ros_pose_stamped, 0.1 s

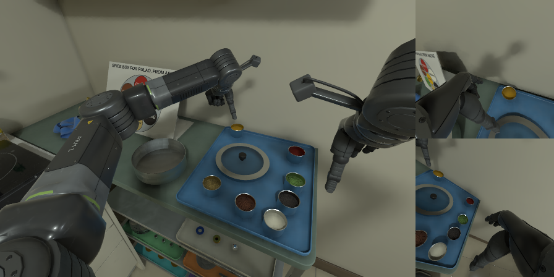R 437 -2 231, 0 0 -100, 100 0 0, 96, tips 15 -12 123, 21 106 124, 4 106 125, -13 107 122, -28 104 102. L 634 348 168, 21 -14 -97, -56 -83 0, 72, tips 15 12 123, 15 -106 124, 6 -44 75, -10 -40 66, -21 -39 60. Base. Camera 86 51 498, 65 46 -60, 56 -83 -2
right_pose: {position: {x: 0.4369, y: -0.0025, z: 0.2314}, orientation: {x: 0.707, y: 0.707, z: -0.001, w: 0.000}}
right_gripper: {position: 0.0960}
right_thumb: {thumb_x: 0.0149, thumb_y: -0.0121, thumb_z: 0.1231}
right_index: {index_x: 0.0211, index_y: 0.1057, index_z: 0.1242}
right_middle: {middle_x: 0.0039, middle_y: 0.1063, middle_z: 0.1253}
right_ring: {ring_x: -0.0126, ring_y: 0.1067, ring_z: 0.1216}
right_little: {little_x: -0.0282, little_y: 0.1044, little_z: 0.1022}
left_pose: {position: {x: 0.6342, y: 0.3483, z: 0.1676}, orientation: {x: 0.948, y: -0.289, z: 0.124, w: 0.037}}
left_gripper: {position: 0.0719}
left_thumb: {thumb_x: 0.0151, thumb_y: 0.0123, thumb_z: 0.1230}
left_index: {index_x: 0.0153, index_y: -0.1056, index_z: 0.1237}
left_middle: {middle_x: 0.0061, middle_y: -0.0437, middle_z: 0.0745}
left_ring: {ring_x: -0.0097, ring_y: -0.0403, ring_z: 0.0664}
left_little: {little_x: -0.0209, little_y: -0.0392, little_z: 0.0600}
base: {forward: 0.0000, left: 0.0000, turn_left: 0.000}

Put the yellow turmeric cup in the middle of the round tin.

right_pose: {position: {x: 0.4363, y: -0.0063, z: 0.2314}, orientation: {x: 0.707, y: 0.707, z: -0.002, w: 0.000}}
left_pose: {position: {x: 0.6361, y: 0.3479, z: 0.1653}, orientation: {x: 0.948, y: -0.289, z: 0.124, w: 0.038}}
left_gripper: {position: 0.0706}
left_thumb: {thumb_x: 0.0151, thumb_y: 0.0101, thumb_z: 0.1235}
left_index: {index_x: 0.0153, index_y: -0.1041, index_z: 0.1243}
left_middle: {middle_x: 0.0058, middle_y: -0.0434, middle_z: 0.0752}
left_ring: {ring_x: -0.0098, ring_y: -0.0405, ring_z: 0.0664}
left_little: {little_x: -0.0213, little_y: -0.0398, little_z: 0.0607}
